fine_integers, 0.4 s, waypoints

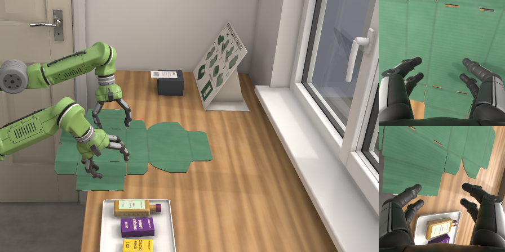R 620 -64 91, 43 37 -83, 81 25 53, 80, tips 18 -47 147, 18 48 147, -18 48 147, -18 -48 146. L 607 232 68, 16 -18 -97, -97 -19 -13, 80, tips 18 48 147, 18 -48 147, -18 -48 147, -18 48 146. Base. Camera 730 -1438 954, 8 88 -47, 100 -5 7
61963,-6359,9131,16299,23547,8569,7959,1842,-4749,14711,1842,4810,14671,-1842,4806,14672,-1842,-4774,14644,60680,23227,6840,23675,-19758,3737,8014,1842,4833,14703,1842,-4781,14655,-1842,-4781,14655,-1842,4800,14638,0,0,0

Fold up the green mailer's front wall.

53130,-416,8079,17351,22274,8974,7961,1842,-4669,14712,1842,4823,14673,-1842,4824,14672,-1842,-4869,14707,62670,23937,1581,21447,-20394,2685,8016,1842,4837,14701,1842,-4800,14655,-1842,-4800,14656,-1842,4770,14639,8,-12,-1
